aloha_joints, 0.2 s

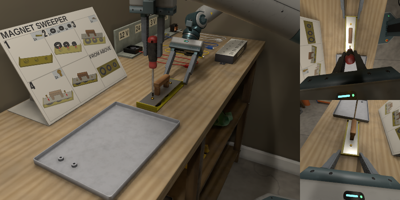R joints 93 52 -109 115 -75 33 -29, 569 -105 22, 13 69 -71, 98 -19 0, 75. L joints 114 23 -101 94 111 -87 -21, 601 74 184, 0 0 -100, -100 -1 0, 32. Torso joints 628. Camera 338 875 473, 28 -83 -48, -95 -32 0
[1.984, 0.402, -1.766, 1.649, 1.943, -1.518, -0.361, 0.25, 1.629, 0.911, -1.897, 2.014, -1.302, 0.568, -0.505, 0.59, 0.628]

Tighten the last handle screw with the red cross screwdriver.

[2.044, 0.387, -1.856, 1.644, 1.999, -1.454, 0.297, 0.00, 1.629, 0.911, -1.897, 2.014, -1.301, 0.567, -0.507, 0.51, 0.628]
